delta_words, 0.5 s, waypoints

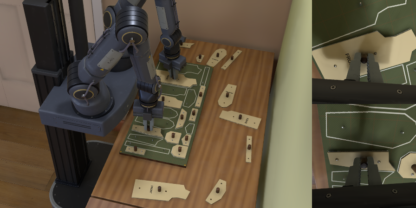R -22 1258 1213, 0 100 0, 99 0 -12, 11. L 84 1259 1524, 8 99 11, 79 0 -62, 11. Base. Camera 1294, 0 68 73, 100 0 0

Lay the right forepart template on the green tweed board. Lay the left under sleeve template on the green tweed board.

R down 2 tipaway 0 open 19 L down 2 tipaway 0 open 19 B500500500
